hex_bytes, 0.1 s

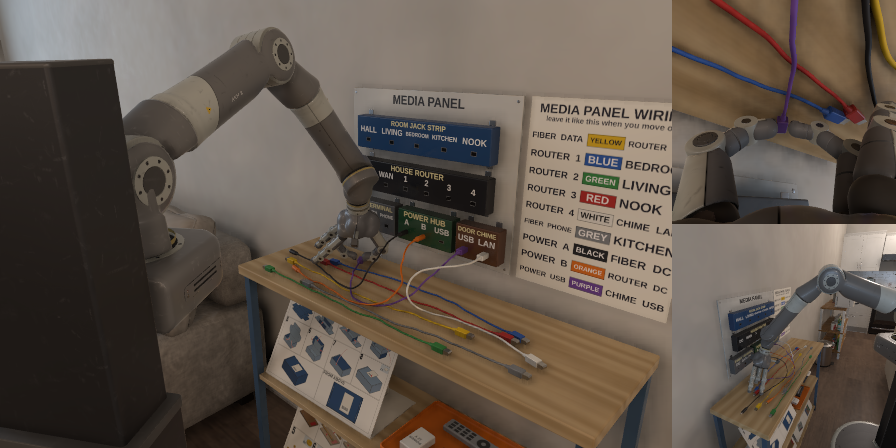R 49 564 1336, 2 94 35, -98 -5 19, 12, tips 0 -20 157, 30 119 162, 0 16 158, -30 122 159. Base. Camera 582, -1 33 95, 100 3 0

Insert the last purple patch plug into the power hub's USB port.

8067FD82B7F8809819EA88007C581E8008227E88008648378008477C2800800800
